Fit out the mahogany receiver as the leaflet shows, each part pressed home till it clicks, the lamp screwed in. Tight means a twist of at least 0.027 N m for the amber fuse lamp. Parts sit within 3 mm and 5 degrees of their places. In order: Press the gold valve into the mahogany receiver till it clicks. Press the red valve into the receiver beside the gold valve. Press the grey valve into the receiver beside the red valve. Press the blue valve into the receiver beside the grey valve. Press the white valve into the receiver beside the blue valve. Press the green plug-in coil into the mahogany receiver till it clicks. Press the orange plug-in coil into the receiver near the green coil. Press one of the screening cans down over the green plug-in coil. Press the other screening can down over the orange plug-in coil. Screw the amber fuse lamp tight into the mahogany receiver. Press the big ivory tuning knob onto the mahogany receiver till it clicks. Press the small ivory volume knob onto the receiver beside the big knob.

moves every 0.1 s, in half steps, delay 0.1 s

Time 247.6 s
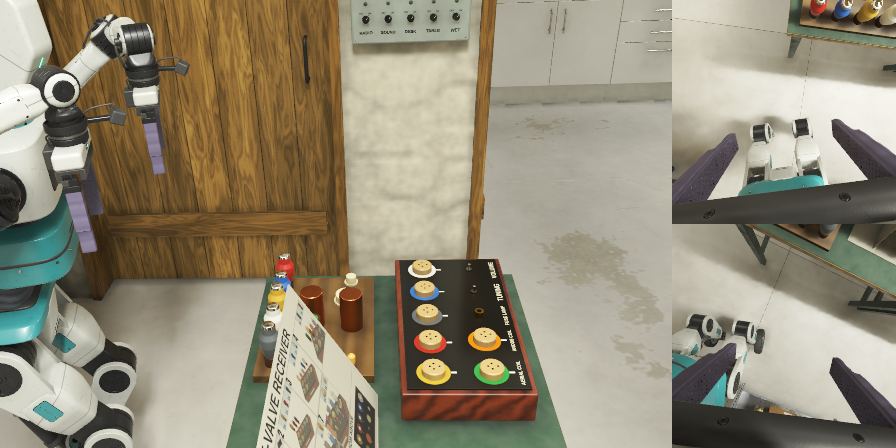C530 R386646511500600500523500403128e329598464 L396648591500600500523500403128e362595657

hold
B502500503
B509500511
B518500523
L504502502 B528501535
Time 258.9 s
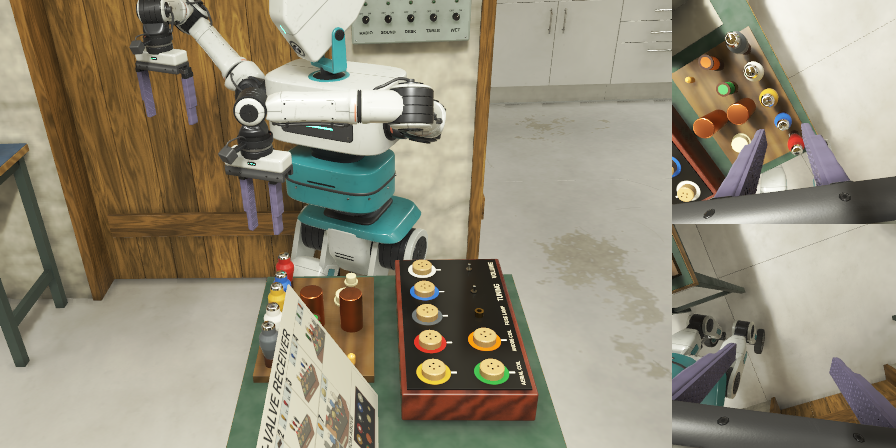C530 R390646650500600500413500549128e394598723 L458675550500600501407500537048e532609553

L514586461500492500500
L508586474499494498500
L504568488
L502546496
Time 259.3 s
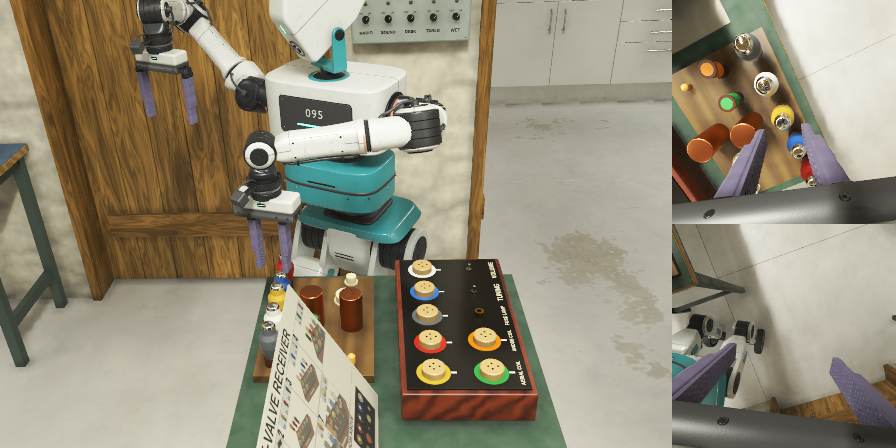C530 R390646650500600500413500549128e394598723 L461693542501600500406501533048e535618549

L502522499
hold
L500500500
hold
L500500500500492500500
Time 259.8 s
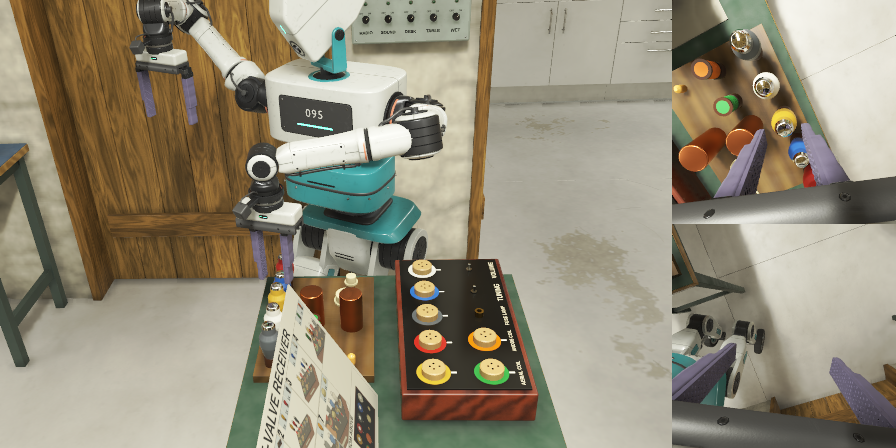C530 R390646650500600500413500549128e394598723 L461697542501600500406500533048e535621548

L500500500500454500500e498488504
L500500500500412500500
L498498501501394502500
L500502500500396500500
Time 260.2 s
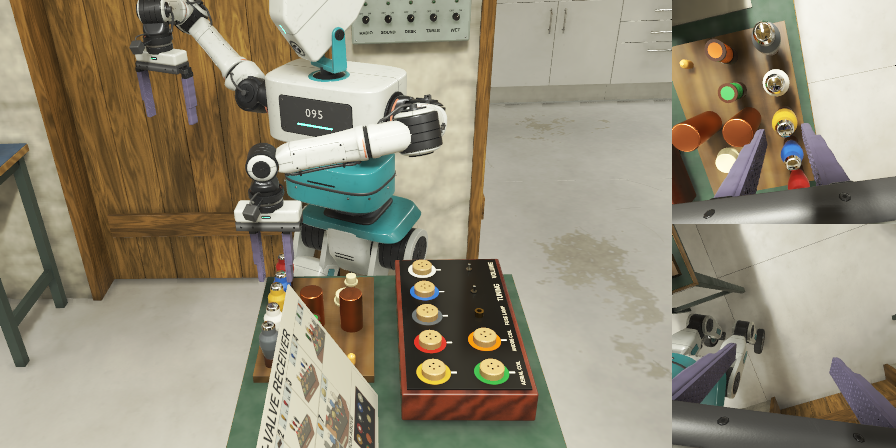C530 R390646650500600500413500549128e394598723 L461697542501600500400501499048e535619549

L499516498500430500500e498492504
L499530498498470501500
L499536498500490500500
L499534498500496500500
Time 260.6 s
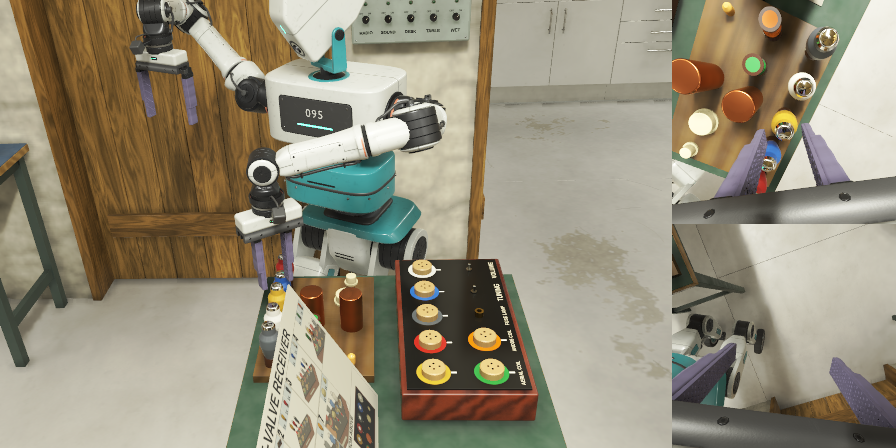C530 R390646650500600500413500549128e394598723 L461700542500600500414500449048e535618549

L499520498
hold
L500500500
L500500500500500500460
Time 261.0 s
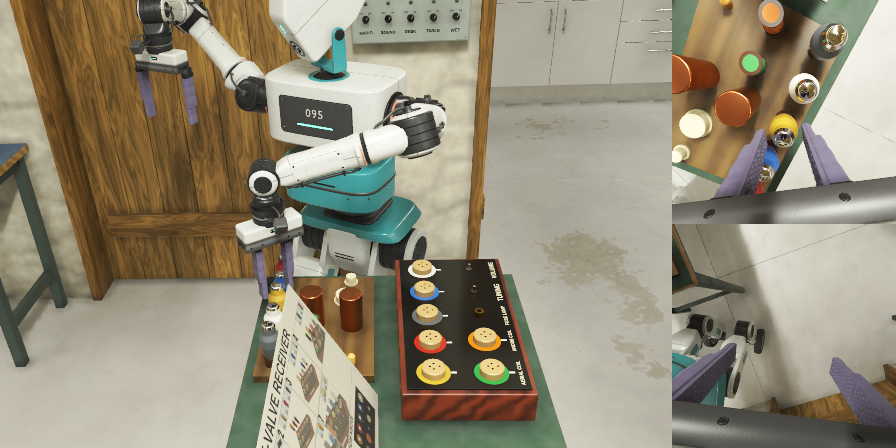C530 R390646650500600500413500549128e394598723 L461705542500600500415500448048e534621549

L500500500500500500460
L500500500500500500460
hold
L500500500500500500471
hold
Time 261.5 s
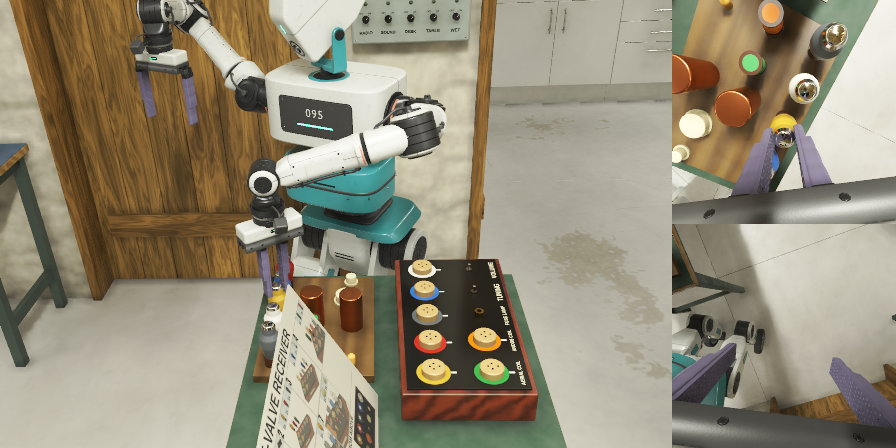C530 R390646650500600500413500549128e394598723 L461705542500600500415500448027e534621549

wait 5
L500478500
L500452500
L501420497500504500500
L507402496500510500500
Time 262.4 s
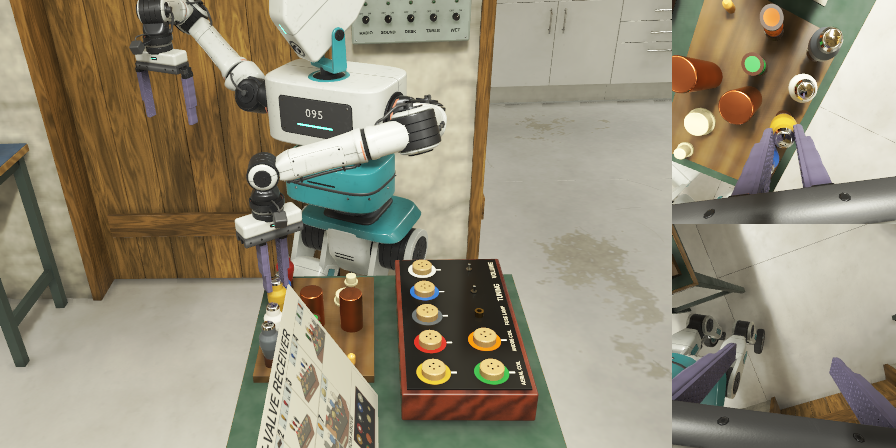C530 R390646650500600500413500549128e394598723 L461700541500600500415500448027e534619549

L520398483500514500500
L536408471500516500500e534466510
L558428456502518499500e545476505
L574450444500518500500e558492500
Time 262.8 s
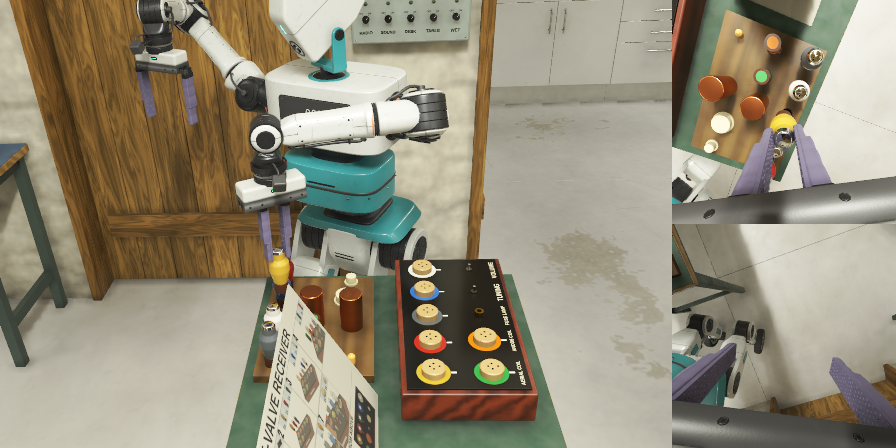C530 R390646650500600500413500549128e394598723 L465679538500600500410500456027e540611552

L581472437500518500500e562504498
L585486432499518498500e559512497
L587492431499518498500e556512499
L585492432499518498500
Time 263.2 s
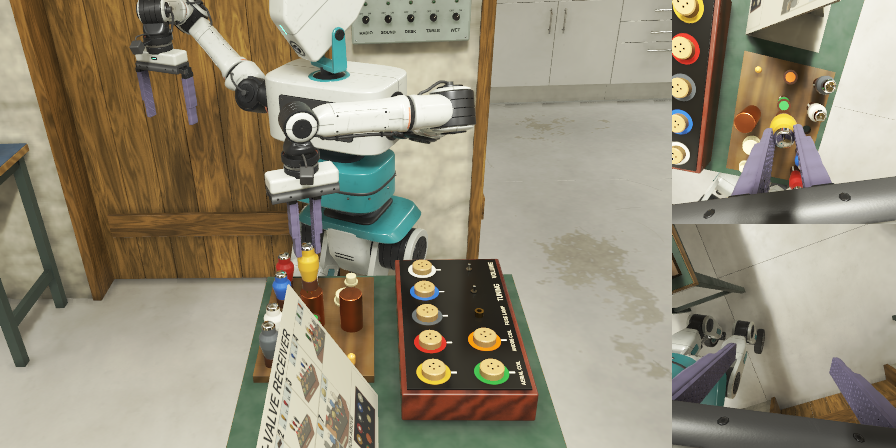C530 R390646650500600500413500549128e394598723 L483672525499600500405499469027e553611551

L585492432500518500500
L588492433500518500500
L588492433499518498500
L585492432499518498500
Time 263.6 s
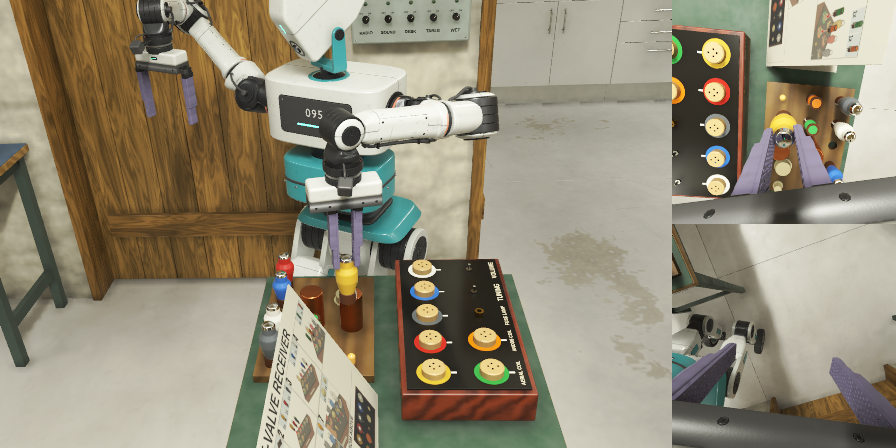C530 R390646650500600500413500549128e394598723 L502670510499600500402499482027e564615552

L585492432499518498500e516502504
L585492432499518498500
L585496432499518498500
L583510436499518498500
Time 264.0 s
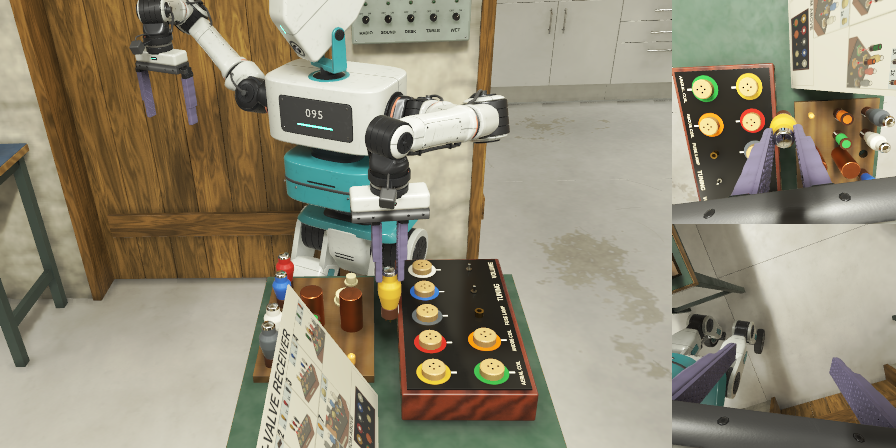C530 R390646650500600500413500549128e394598723 L518668497499600501400500494027e568616552

L569538444497514499500
L551564457497508499500
L528566476
L511552491
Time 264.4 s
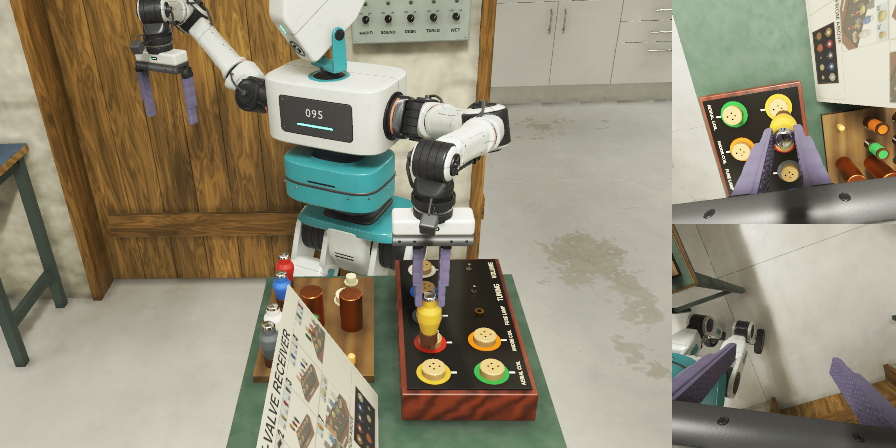C530 R390646650500600500413500549128e394598723 L535674485499600500400499505027e568621551

L502528499
hold
hold
hold
